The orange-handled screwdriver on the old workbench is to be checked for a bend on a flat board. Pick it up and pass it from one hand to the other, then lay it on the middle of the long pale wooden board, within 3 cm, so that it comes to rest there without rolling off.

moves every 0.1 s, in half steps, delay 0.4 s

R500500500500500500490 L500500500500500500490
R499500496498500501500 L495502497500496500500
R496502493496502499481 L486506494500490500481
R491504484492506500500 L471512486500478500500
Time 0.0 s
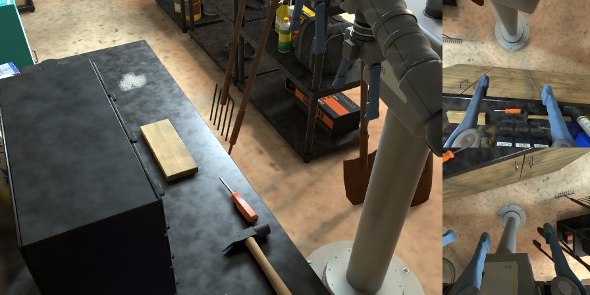C540 R550646533500600500465500594124e537602612 L571655473500600500535500406124e590616396

R484508474485510500471 L454518478500466500473
R478510461479512500500 L441524472500456500500
R472512450473516500491 L434526468500450500490
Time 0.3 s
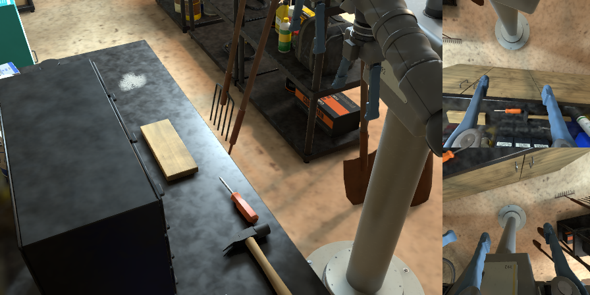C540 R550646533500600500465500594124e536602612 L571655473500600500536500407124e590616396

R469514445471518500500 L432530468500448500500
R468514441469518501490 L431532466498448501491
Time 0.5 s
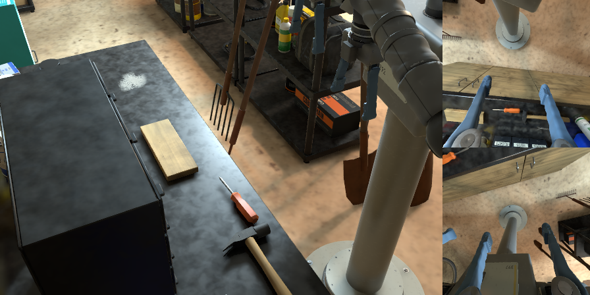C540 R550646532500600498465502594106e536603612 L569656472500600500540500408105e590617396

R466514441469518501500 L431534466498448501500
R466514441467518502490 L431536466499448502490
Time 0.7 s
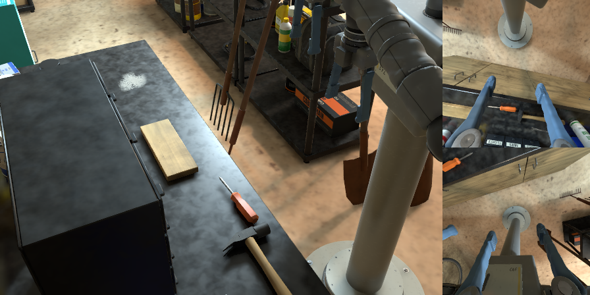C540 R548647529500600493468506595095e535605613 L565657470500600500549500413095e591618395

R466514441467518502500 L431538466501448502500
R466514441466518500500 L431540466501448502500
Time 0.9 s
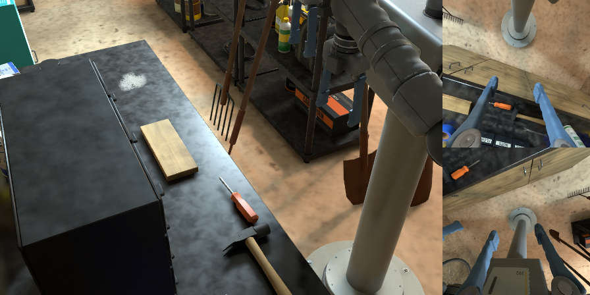C540 R546648525499599486473514595086e533608613 L559659467500600501561500421085e591620394

R466512441466520500500 L431542466498448501500
R466512441466520500500 L432544468498448501500
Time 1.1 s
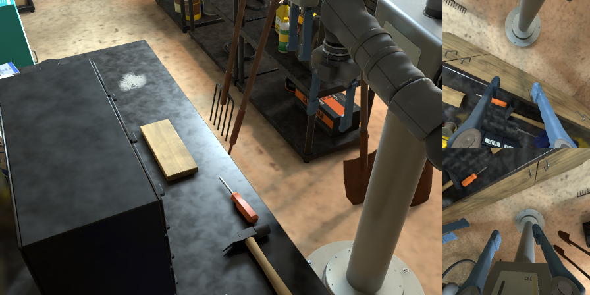C540 R543649520498597478478521595076e532612613 L554662465501600500572500431076e590622394

R466512441467520502500 L432544468499448502500
R466512443469518501500 L432548468499448502500
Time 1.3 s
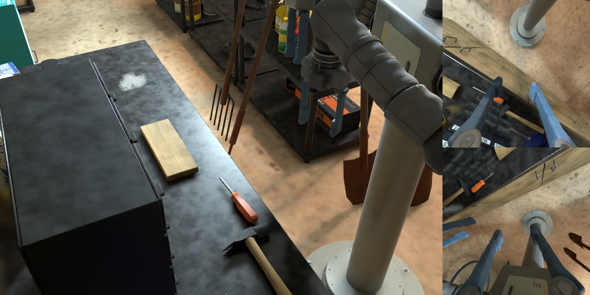C540 R540650516496595469482530594066e530616613 L548665462500600500581500442066e589624394

R466512441469518501500 L431548466501448502500e480540504
R466514443469518501500 L432550468500448500500
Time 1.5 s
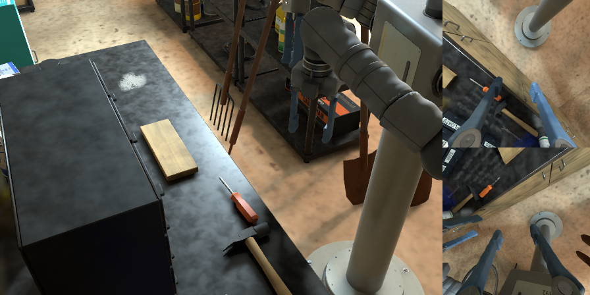C540 R538651511495592461487538592066e529620614 L543668460500600501589500454066e589626393

R466514441467518502500 L431552466500448500500
R466512443467518502500 L431554466498448501500
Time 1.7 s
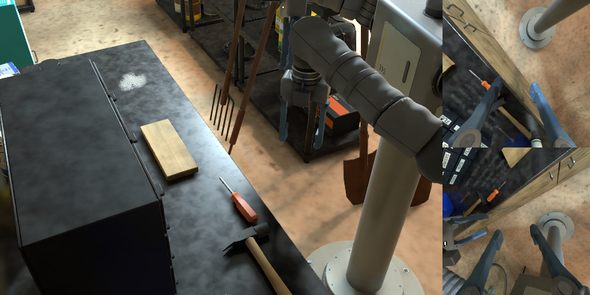C540 R535652506492588454492546589066e527624614 L537672457501600500594500467066e587628394

R466512443467518502500 L431556466499448502500
R466512443467520502500 L432558468499448502500
